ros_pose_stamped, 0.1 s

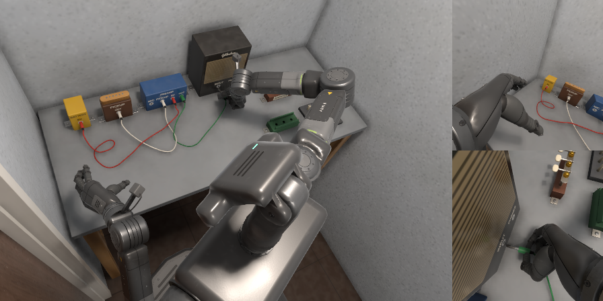R 403 -538 848, 59 19 -79, -43 -75 -50, 2, tips 17 34 107, 20 57 109, 7 45 62, -10 43 56, -22 42 51. L 423 14 977, 48 -63 -60, -87 -44 -23, 96, tips 15 12 123, 21 -106 124, 4 -106 125, -13 -107 122, -28 -104 102. Base. Camera 13 231 1854, 20 -50 -85, -79 -59 16
right_pose: {position: {x: 0.4030, y: -0.5377, z: 0.8484}, orientation: {x: -0.897, y: 0.295, z: -0.265, w: 0.192}}
right_gripper: {position: 0.0020}
right_thumb: {thumb_x: 0.0173, thumb_y: 0.0337, thumb_z: 0.1067}
right_index: {index_x: 0.0195, index_y: 0.0565, index_z: 0.1086}
right_middle: {middle_x: 0.0066, middle_y: 0.0449, middle_z: 0.0619}
right_ring: {ring_x: -0.0099, ring_y: 0.0430, ring_z: 0.0558}
right_little: {little_x: -0.0218, little_y: 0.0415, little_z: 0.0505}
left_pose: {position: {x: 0.4226, y: 0.0141, z: 0.9767}, orientation: {x: 0.736, y: -0.510, z: 0.424, w: 0.136}}
left_gripper: {position: 0.0960}
left_thumb: {thumb_x: 0.0151, thumb_y: 0.0120, thumb_z: 0.1231}
left_index: {index_x: 0.0211, index_y: -0.1057, index_z: 0.1242}
left_middle: {middle_x: 0.0040, middle_y: -0.1062, middle_z: 0.1253}
left_ring: {ring_x: -0.0125, ring_y: -0.1068, ring_z: 0.1216}
left_little: {little_x: -0.0282, little_y: -0.1044, little_z: 0.1022}
base: {forward: 0.0000, left: 0.0000, turn_left: 0.000}

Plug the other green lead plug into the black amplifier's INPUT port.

right_pose: {position: {x: 0.4049, y: -0.5409, z: 0.8496}, orientation: {x: -0.895, y: 0.319, z: -0.251, w: 0.187}}
right_gripper: {position: 0.0003}
right_thumb: {thumb_x: 0.0183, thumb_y: 0.0419, thumb_z: 0.1025}
right_index: {index_x: 0.0195, index_y: 0.0480, index_z: 0.1040}
right_middle: {middle_x: 0.0066, middle_y: 0.0450, middle_z: 0.0618}
right_ring: {ring_x: -0.0102, ring_y: 0.0425, ring_z: 0.0560}
right_little: {little_x: -0.0214, little_y: 0.0413, little_z: 0.0508}
left_pose: {position: {x: 0.4225, y: 0.0141, z: 0.9767}, orientation: {x: 0.736, y: -0.510, z: 0.423, w: 0.136}}
